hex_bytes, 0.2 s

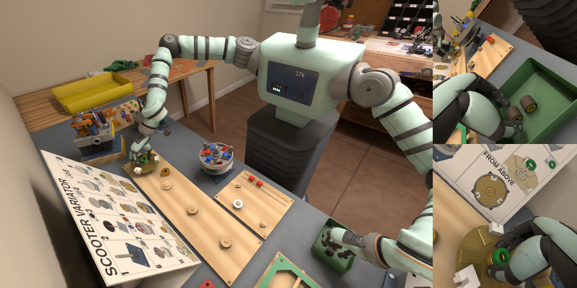R -307 544 537, -1 100 -1, -76 -2 -65, 23, tips 12 20 104, 20 55 105, 5 56 105. L 290 561 204, 0 100 0, 72 0 -70, 15, tips 12 -20 104, 13 -59 105, 5 -36 61. Base. Camera 580, -2 66 75, 100 4 0

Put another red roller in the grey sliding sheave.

800800800800800800E8E8008008008008008008008008008037EC6EC800800800D0480080080080080080080480280C800800800
